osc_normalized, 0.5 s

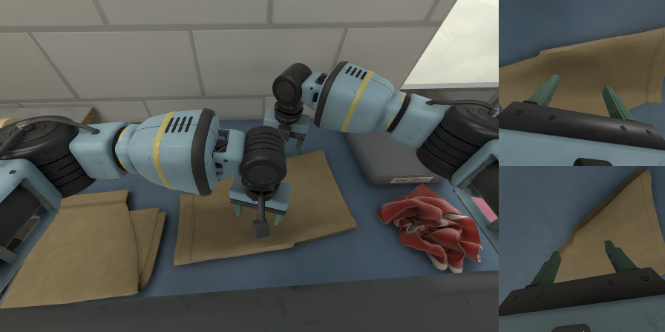R 585 -129 885, 0 0 -100, -32 -95 0, 80. L 376 -39 890, 0 0 -100, 32 95 0, 80. Base. Head -4 52. Camera 177 -5 1331, 62 -4 -79, -7 -100 0

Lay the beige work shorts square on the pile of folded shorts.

[-0.105, 0.195, -0.088, 0.010, -0.003, 0.431, -0.58, -0.109, -0.257, -0.089, -0.001, 0.002, 0.428, -0.60, 0.000, 0.000, 0.000, 0.000, 0.000]
